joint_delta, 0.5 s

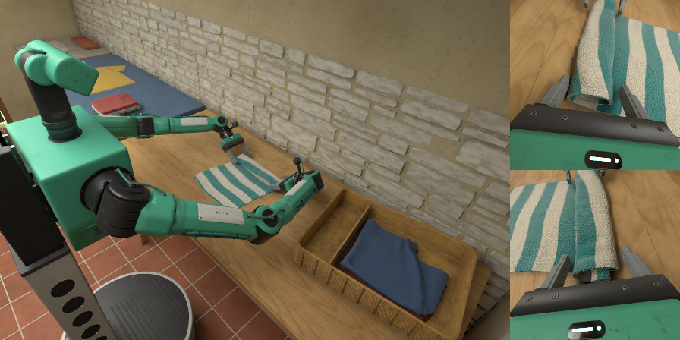R joints 60 26 -58 43 116 -76 89, 761 -179 26, 0 83 -56, 100 0 1, 84. L joints 62 20 -63 47 116 -67 96, 761 73 28, 0 -83 -56, -100 0 -1, 83. Torso joints 618. Base. Camera -72 -829 915, 56 55 -62, 72 -70 4

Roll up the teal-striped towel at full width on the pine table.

R501499500499500499501480 L502500501500500498502481 B500500500
